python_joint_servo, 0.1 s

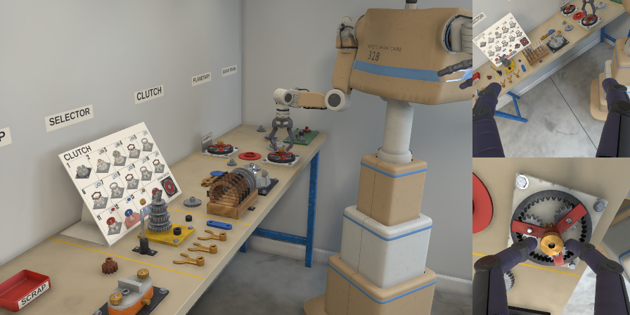R joints 9 -9 62 98 -69 -103 -136, 244 -428 924, 0 0 -100, -80 60 0, 35, tips 0 -26 146, 0 26 146. L joints 71 119 -63 121 -45 58 129, 248 386 1342, 36 -77 -53, -92 -21 -32, 126, tips 0 75 146, 0 -74 147. Torso joints 728. Base. Camera 1275 1130 1511, -43 -84 -32, -89 46 0
right.servo_j([0.155, -0.149, 1.086, 1.710, -1.201, -1.793, -2.381])
right.gripper.move(0.035)
right.move_thumb(0.000, -0.026, 0.146)
right.move_index(0.000, 0.026, 0.146)
left.servo_j([1.241, 2.084, -1.097, 2.120, -0.782, 1.004, 2.246])
left.gripper.move(0.126)
left.move_thumb(0.000, 0.075, 0.146)
left.move_index(0.000, -0.074, 0.147)
torso.move(0.728)
base.move(0.000, 0.000, 0.000)

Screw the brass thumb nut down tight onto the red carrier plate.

right.servo_j([0.170, -0.144, 1.106, 1.694, -1.264, -1.801, -2.765])
right.gripper.move(0.033)
right.move_thumb(0.000, -0.023, 0.146)
right.move_index(0.000, 0.024, 0.146)
left.servo_j([1.241, 2.084, -1.096, 2.120, -0.783, 1.004, 2.246])
